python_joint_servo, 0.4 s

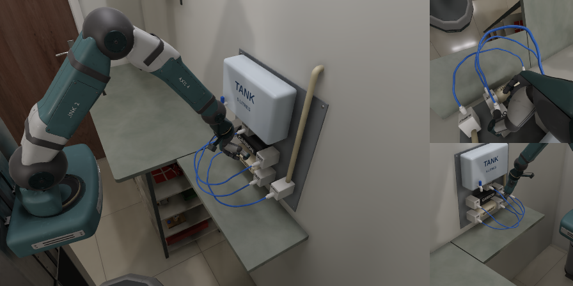R joints -10 35 110 10 -110, 615 60 1098, 62 -47 -63, -11 74 -66, 27, tips 16 18 107, 16 76 108, 6 44 75. Torso joints 838. Camera 287 -561 1775, 26 71 -65, 94 -34 0
arm.servo_j([-0.173, 0.604, 1.921, 0.171, -1.915])
arm.gripper.move(0.027)
arm.move_thumb(0.016, 0.018, 0.107)
arm.move_index(0.016, 0.076, 0.108)
arm.move_middle(0.006, 0.044, 0.075)
torso.move(0.838)

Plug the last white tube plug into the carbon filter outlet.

arm.servo_j([-0.159, 0.352, 1.983, 0.473, -1.759])
arm.gripper.move(0.028)
arm.move_thumb(0.015, 0.017, 0.107)
arm.move_index(0.016, 0.077, 0.108)
